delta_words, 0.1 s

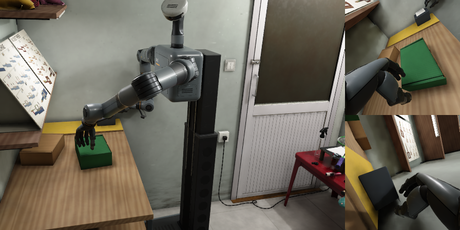R -355 717 2080, -82 51 25, -57 -72 -41, 35, tips 17 21 124, 26 72 124, 6 73 125, -13 40 67. L -379 671 1401, 6 100 -4, 67 -7 -74, 46, tips 17 -15 124, 26 -78 125, 6 -79 124, -15 -78 121. Base. Camera 807, 1 34 94, 100 -4 0

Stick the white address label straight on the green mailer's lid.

R left 2 cw 2 tipleft 2 open 1t500500500i500500500m500500500r500499499 L near 1 open 1t500500500i500500500m500500500r500500500 B500500500
